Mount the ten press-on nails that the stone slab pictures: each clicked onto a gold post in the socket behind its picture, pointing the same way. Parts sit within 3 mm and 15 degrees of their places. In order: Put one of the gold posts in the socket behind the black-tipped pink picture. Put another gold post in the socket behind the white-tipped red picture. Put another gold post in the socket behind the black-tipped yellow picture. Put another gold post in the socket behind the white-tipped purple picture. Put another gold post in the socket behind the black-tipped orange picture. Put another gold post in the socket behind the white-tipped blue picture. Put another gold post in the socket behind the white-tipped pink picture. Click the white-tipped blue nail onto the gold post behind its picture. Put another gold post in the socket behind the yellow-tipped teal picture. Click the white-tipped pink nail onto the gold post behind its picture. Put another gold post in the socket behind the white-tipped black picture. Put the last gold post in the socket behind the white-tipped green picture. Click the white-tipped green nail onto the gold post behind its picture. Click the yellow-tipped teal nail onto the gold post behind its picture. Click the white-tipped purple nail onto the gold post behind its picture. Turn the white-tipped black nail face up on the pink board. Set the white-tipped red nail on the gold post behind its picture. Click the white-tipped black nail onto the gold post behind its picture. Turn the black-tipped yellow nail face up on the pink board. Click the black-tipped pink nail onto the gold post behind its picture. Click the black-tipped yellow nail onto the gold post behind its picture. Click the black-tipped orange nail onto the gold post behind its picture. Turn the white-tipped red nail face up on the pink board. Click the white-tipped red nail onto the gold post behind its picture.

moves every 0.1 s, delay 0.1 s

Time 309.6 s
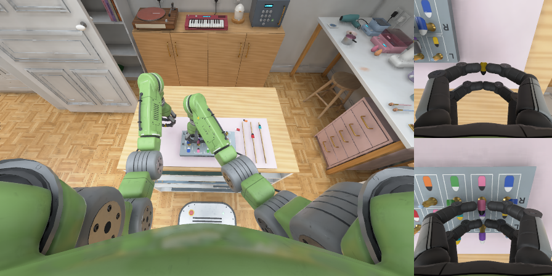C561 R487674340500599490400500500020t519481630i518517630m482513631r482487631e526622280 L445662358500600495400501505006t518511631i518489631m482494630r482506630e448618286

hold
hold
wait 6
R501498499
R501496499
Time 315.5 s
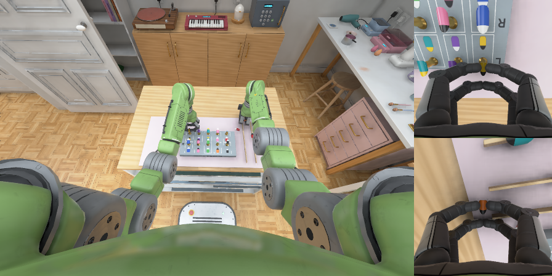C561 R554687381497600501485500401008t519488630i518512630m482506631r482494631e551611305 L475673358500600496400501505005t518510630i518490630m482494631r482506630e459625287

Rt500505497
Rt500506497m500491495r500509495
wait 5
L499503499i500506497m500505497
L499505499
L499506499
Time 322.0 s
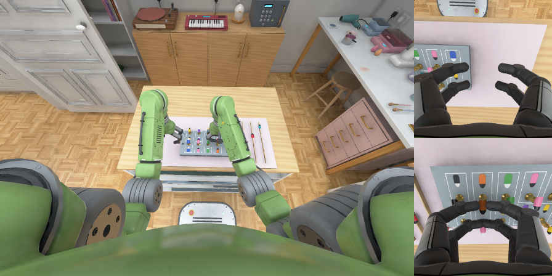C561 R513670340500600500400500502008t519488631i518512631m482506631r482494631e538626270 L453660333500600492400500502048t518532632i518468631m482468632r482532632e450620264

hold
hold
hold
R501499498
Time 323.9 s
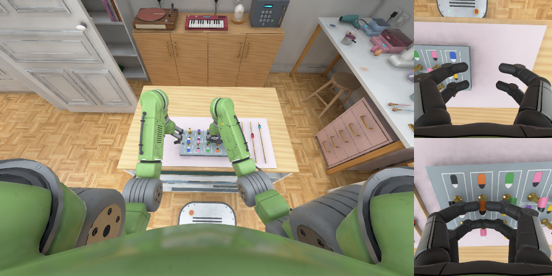C561 R513673341500600500400500504007t519488629i518511629m482506630r482494631e538628270 L453660333500600492400500502049t518533632i518468631m482467632r482532632e450620265

hold
R501508498498500500500
R501510498495500500500
R501512498495500500500
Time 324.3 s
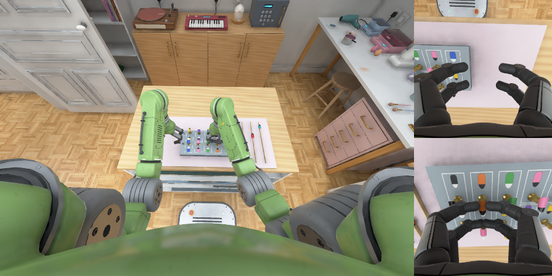C561 R513673341500600498400500504007t519488629i518512629m482506631r482494631e538627272 L453660333500600492400500502049t518533632i518468631m482467632r482532632e450620265

R501513498497500500500
R501512498
hold
hold
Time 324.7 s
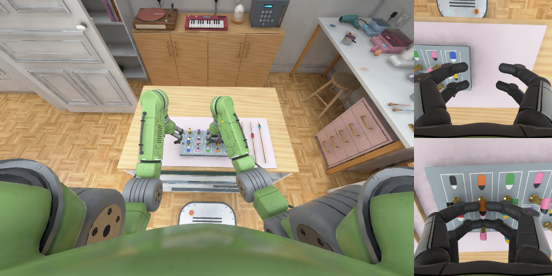C561 R513675341499600494400499504007t519488628i518512629m482506631r482494631e538627273 L453660333500600492400500502049t518533632i518468631m482467632r482532632e450620265

R501504498501500499500
R501499498502500499500
R501498498
R501497498i500495499m500495498r500505498
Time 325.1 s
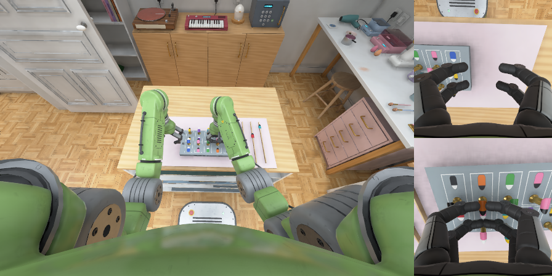C561 R513674341500600496400500504007t519489630i518512630m482506631r482494631e538627272 L453660333500600492400500502049t518533632i518468631m482467632r482532632e450620264

Rt500501499i500498499m500498499r500502499
R500498498t500499499i500500499m500501500r500499500
Rt500498499i500502499 L501499498
Rt500498499i500503499m500502499r500498499
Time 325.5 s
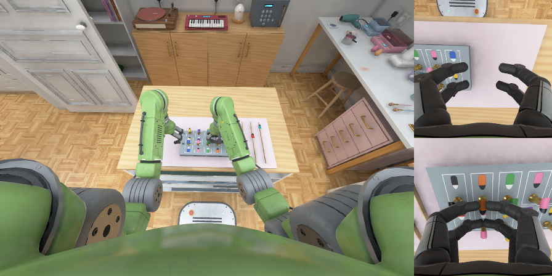C561 R513674340500600496400500504008t519488630i518512630m482507631r482493631e538627271 L453660333500600492400500502049t518533632i518468631m482467632r482532632e450620264

Rt500497500i500503500m500502500r500498500
Rt500494500i500506500m500507500r500493500
Rt500494501i500508501m500511500r500489500
Rt500497501i500506501
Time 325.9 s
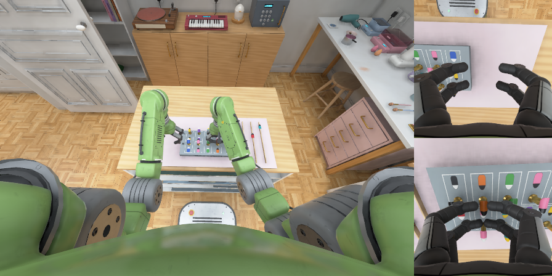C561 R513674340500600496400500504017t519483629i518516630m482511631r482489631e538627271 L453660333500600492400500502049t518533632i518468631m482467632r482532632e450620264

Ri500502501
Ri500499500
hold
Ri500499500
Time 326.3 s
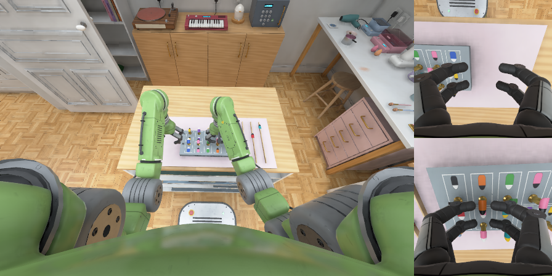C561 R513674340500600496400500504022t519481630i518519631m482519631r482481631e538627271 L453660333500600492400500502049t518533632i518468631m482467632r482532632e450620264

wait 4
R500498499
R500496499
R500492499
R502488499501499500500
R506488502500494499500
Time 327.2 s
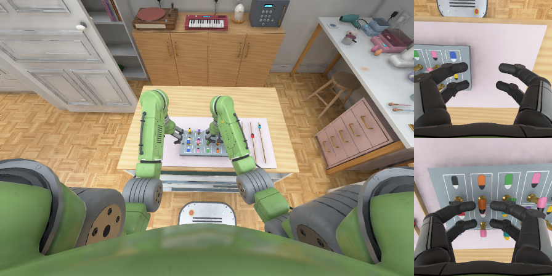C561 R513672340500600496400500504022t519481630i518519631m482519631r482481631e538626271 L453660333500600492400500502049t518533632i518468631m482467632r482532632e450620264

R512492506500487498500
R521496513499475496500
R530498519498465494500t500498500i500502500m500502500r500498500
R536499523496459493500
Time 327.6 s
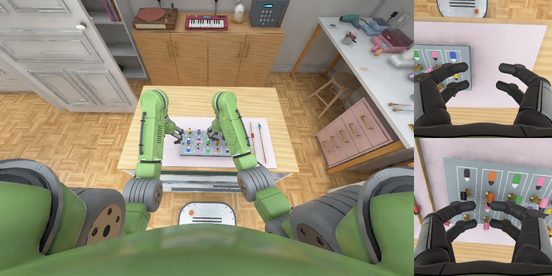C561 R520669344505600496402504478022t519481630i518519631m482519631r482481631e539621275 L453660333500600492400500502049t518533632i518468631m482467632r482532632e450620264

R538500523495457492500i500501500
R539499523494455493500
R539501522493455493500
R537508522492457493500
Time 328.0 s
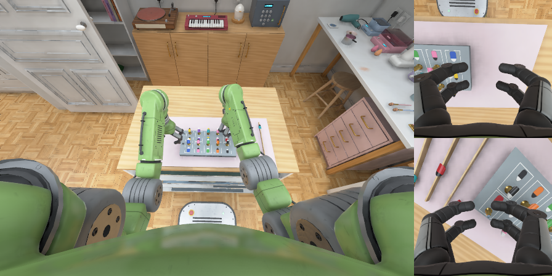C561 R535669354517598494433507426025t519480630i518521631m482521631r482479631e540615283 L453660333500600492400500502049t518533632i518468631m482467632r482532632e450620264

R534516521491461493500
R527518516493470495500
R517515510496480496500
R508510504498490498500
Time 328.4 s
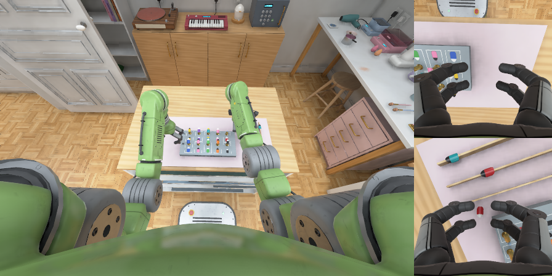C561 R548675361527596494477501403025t519480630i518521631m482521631r482479631e542614289 L453660333500600492400500502049t518533632i518468631m482467632r482532632e450620263

hold
hold
hold
R500499499
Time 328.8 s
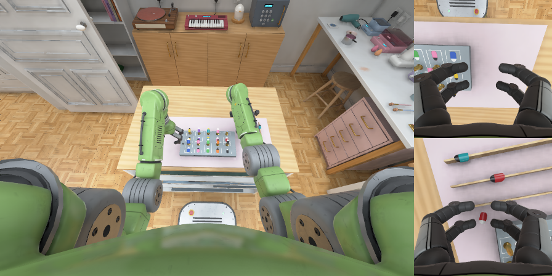C561 R550677362529596494482500402025t519480630i518521631m482521631r482479631e542614289 L453660333500600492400500502049t518533632i518468631m482467632r482532632e450620264

hold
hold
R500514499
R500527499500499500500
R500526499
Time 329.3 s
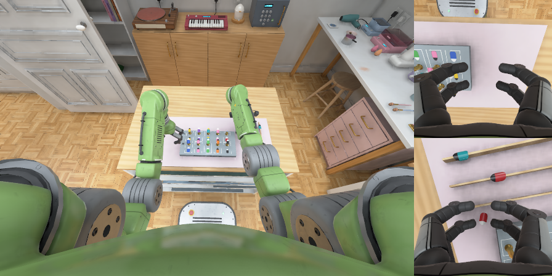C561 R550682362529595494482499402025t519480630i518521631m482521631r482479631e542616290 L453660333500600492400500502049t518533632i518468631m482467632r482532632e450620264

R500513500
R500505500501500500500
hold
Rm500499500
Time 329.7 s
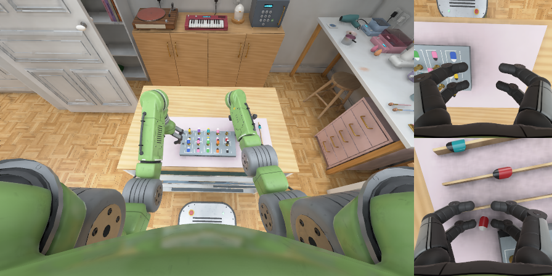C561 R550685363529596495483500402025t519480630i518520629m482521630r482480630e542617290 L453660333500600492400500502049t518533632i518468631m482467632r482532632e450620264

Ri500501502
hold
hold
R500500498i500501503m500499501r500499501
R500497498t500503500i500499502m500497501r500502501
